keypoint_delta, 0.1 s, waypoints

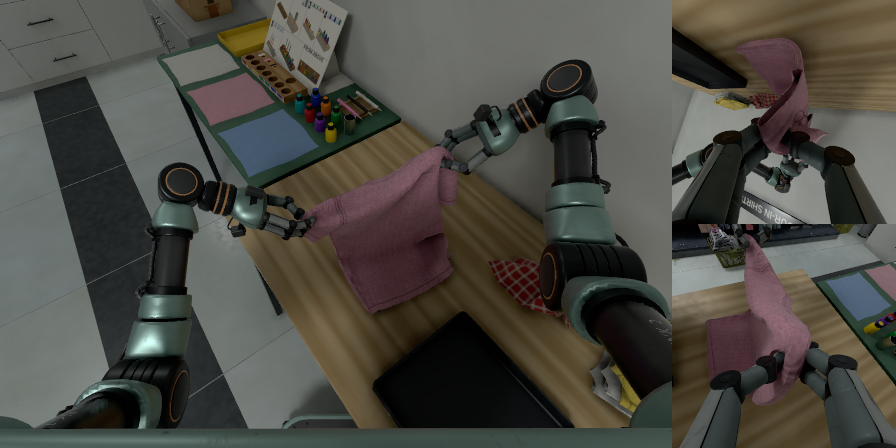R 222 468 493, -70 71 2, -16 -19 97, 0, tips 0 -3 141, 12 7 145, -12 6 144. L -61 520 379, 87 49 6, -14 13 98, 0, tips 0 1 142, 12 -6 146, -12 -6 146. Base. Head 0 54. Camera 1511, 0 81 58, 100 0 0

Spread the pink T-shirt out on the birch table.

R510500469500500502500500502t500515491i500483492m500487493 L510500472500500496500500496t500482489i500518491m500518490 B525514495 E500496
